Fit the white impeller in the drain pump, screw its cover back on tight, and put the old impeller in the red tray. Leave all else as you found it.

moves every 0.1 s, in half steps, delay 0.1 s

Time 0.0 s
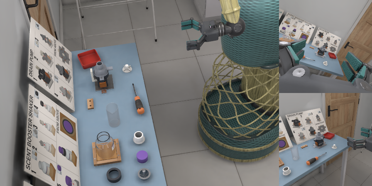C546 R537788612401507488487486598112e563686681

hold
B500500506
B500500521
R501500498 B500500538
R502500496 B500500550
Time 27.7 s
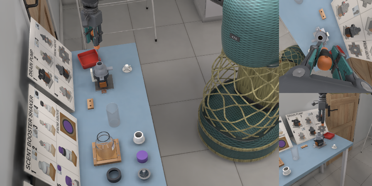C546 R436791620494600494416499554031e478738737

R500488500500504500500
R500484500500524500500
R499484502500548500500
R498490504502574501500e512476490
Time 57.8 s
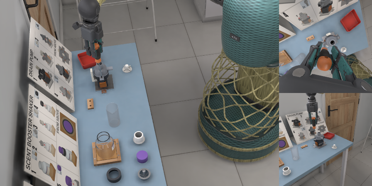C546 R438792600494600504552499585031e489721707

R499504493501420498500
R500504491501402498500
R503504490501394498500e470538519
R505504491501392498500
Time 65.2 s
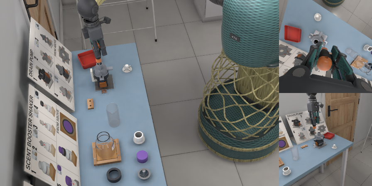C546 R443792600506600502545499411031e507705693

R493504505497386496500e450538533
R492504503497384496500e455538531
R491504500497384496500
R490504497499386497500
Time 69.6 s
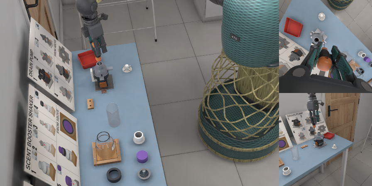C546 R443789600508600500543497410031e507705695

R502498487500610500500
R499498488500610500500
R497498492501610503500
R496498491501610503500e558482447
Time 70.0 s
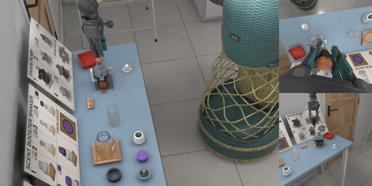C546 R444789597506600495462497408031e518699685

R496498491502610501500
R492498494500610500500
R491498495499610502500
R492498498502610501500e556504430
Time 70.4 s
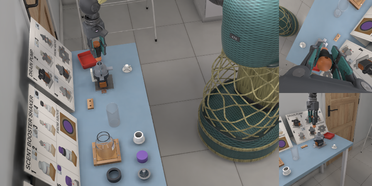C546 R442789596500600493406498467031e531696672

R490498502502608501500
R490500502502594501500
R493502501502576501500
R496500503501554503500
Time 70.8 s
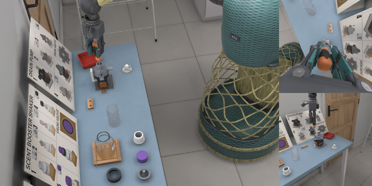C546 R440789596495600495410498544031e542698657

R498502504500532500500
R501504503500516500500
R500504500
R501502498
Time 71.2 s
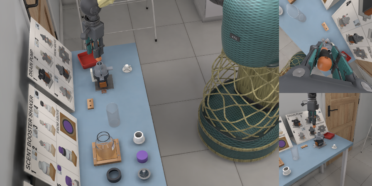C546 R439789596493600497427497568031e546700651

hold
hold
R500502500
R500506500
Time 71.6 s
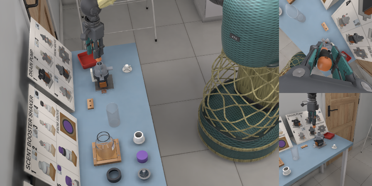C546 R439790596493600497427497568031e546701650

R500508500
R503508499498496499500
R504506497498472499500
R505504498500444500500
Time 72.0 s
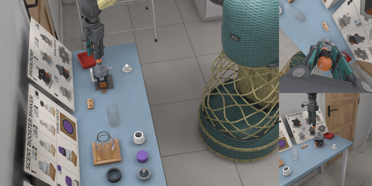C546 R439792596493600497424497565031e545701651

R508502497498416499500e457482563
R510502498499396497500
R511502501499386497500
R510502503497386496500e433492583
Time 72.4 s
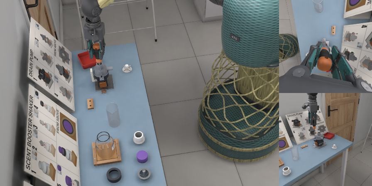C546 R441792595496600494400497503031e538698662

R509504505497386496500e430500581
R508504506497386496500e432508577
R508504506496386498500e433516571
R507504508498388499500e435522566
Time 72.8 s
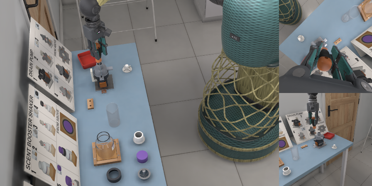C546 R443791597503600495442498419031e522698681

R504504509497386496500e433526560
R502504510497386496500e436530555
R499504511497386496500e439532550
R497504510497386496500e444536544
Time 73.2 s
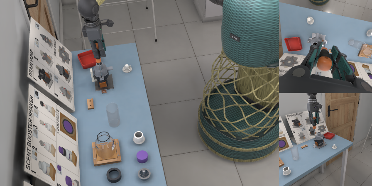C546 R444791599506600500514499401031e512702690

R494504508497386496500e447536538
R493504505497384496500e449538535
R493504505497384496500e452538532
R492504503497386496500e458538530
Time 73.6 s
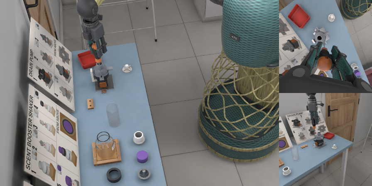C546 R442791601504600506590499457031e500711699

R491504500497386496500
R492504498497386496500
R493504496497386496500e463536524
R495504493499386497500e462538521
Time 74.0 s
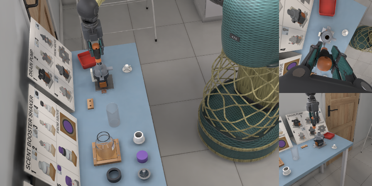C546 R440791601499600507595498531031e494716702

R494504490499388497500e466538519
R496504491499390497500e470534519
R498504490499390497500e472534520
R501504489499392497500e472534520
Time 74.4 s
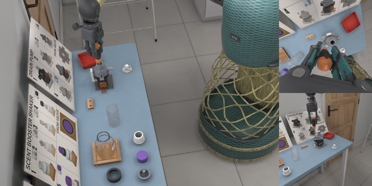C546 R438791599494600505539498592031e488723707

R503504490499392497500e473534518
R503504490499392497500e475536519
R505504491498398499500e476534517
R506504492498408499500e478532516
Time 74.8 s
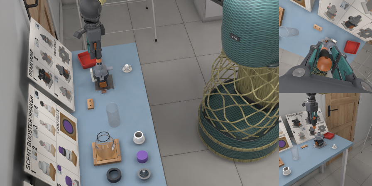C546 R438791597493600499452497587031e481732711

R507504495498424499500e483524512
R504504496498444499500e487520509
R504504496498462499500
R504504497500480500500
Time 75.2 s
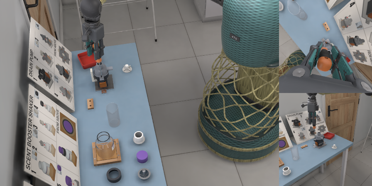C546 R439791596494600496420497559031e479735713

R502504496500492500500
R501504498
hold
hold
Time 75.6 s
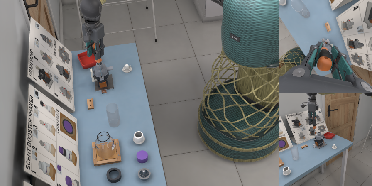C546 R439791596494600496416497554031e479736713

R501496498
R500488500501506498500
R499482502500524500500
R499486502500548500500
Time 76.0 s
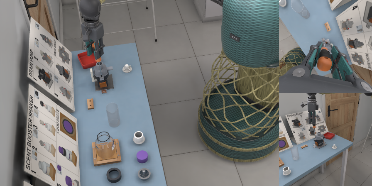C546 R439790596495600496418498557031e479735713

R498492504500574500500e514478489
R495498506502594501500e516476486
R495498509502604501500e520472483
R500498509500604500500e522470484
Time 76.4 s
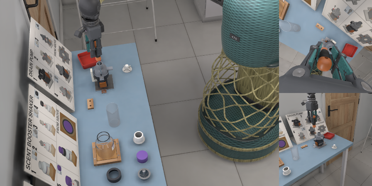C546 R438788597493600500465497594031e482731711

R502498510500606500500e522470482
R502498510502610501500e524468483
R504498509502610501500e525468481
R507498508500610500500e527468482
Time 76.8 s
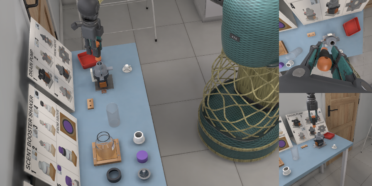C546 R438788600496600505545497589031e487724708

R510498507500610500500e527470482
R510498507503610499500e527472482
R512498504501610498500e527470482
R511498501500610500500e531470484
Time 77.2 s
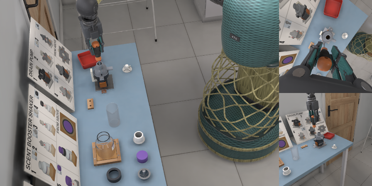C546 R440789601501600507596497526031e493717704

R512496499502610501500e534468481
R513498497502610501500e535468480
R512498495500610500500
R510500494500608500500
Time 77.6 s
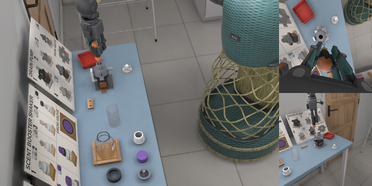C546 R442788601506600504583497445031e500710700

R508498493500608500500
R507498490500610500500e545470469
R504496488502610501500e547472465
R501498489502610501500
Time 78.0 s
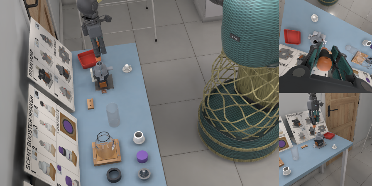C546 R444788599506600498505497400031e512702691

R499500488500610500500
R498498490500610500500
R496498491502610501500e557484446
R493498492502610501500
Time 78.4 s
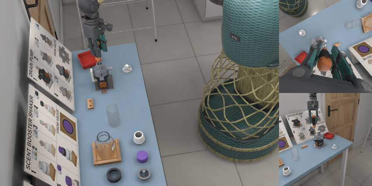C546 R443788597503600494436497423031e521698683

R492498494502608501500
R491498495501610503500
R492498498501610503500
R491500500500608500500e550510431
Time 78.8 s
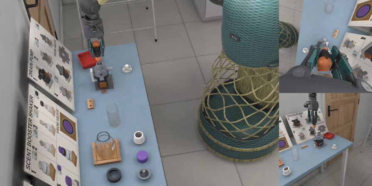C546 R441788596498600494400497496031e534696668

R491500500500594500500e539514441
R492500503502578501500e532516449
R496500503502556501500
R499502502502534501500
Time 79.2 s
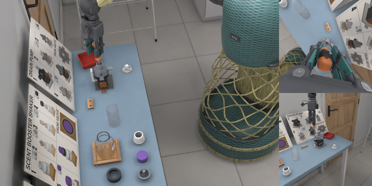C546 R439789596494600497419497559031e543699655

R499504502502518501500
R500504500500506500500
hold
hold
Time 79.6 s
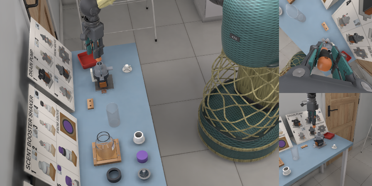C546 R439790596494600498427497568031e545701651

R502504501
R502508501
R500510500
R501508498500496500500
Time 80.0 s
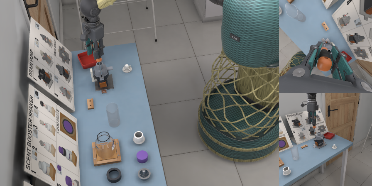C546 R439791596494600498427497568031e545701651

R504506497500472500500
R506504496500444500500
R508504497498416499500
R509504500499394497500e444480579
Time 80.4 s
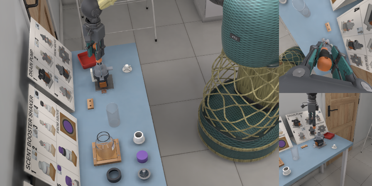C546 R440791595494600496410496544031e543700654

R511504501497386496500
R510504503497384496500
R512504504497384496500
R511504505497386496500e432510577
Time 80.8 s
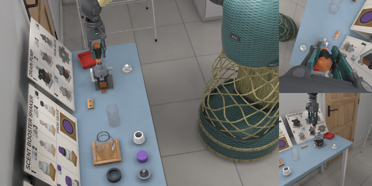C546 R442791596499600494408497461031e531696670

R507504508497384496500e428518576
R504504509499384497500e430524568
R504504509499384497500
R502504510497384496500
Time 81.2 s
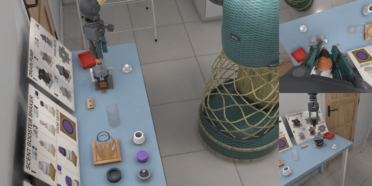C546 R444791598504600497471498404031e518699685

R499504511497386496500
R497504510497384496500e441536546
R495504509497384496500e443540543
R492504507497384496500e447540538
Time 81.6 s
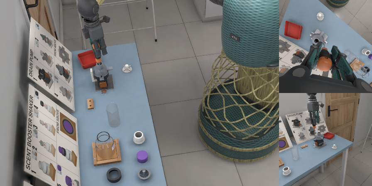C546 R443791600505600503563499422031e504707696

R491504504497384496500e451540531
R492504503497384496500e454538528
R491504500497384496500
R490504497497386496500
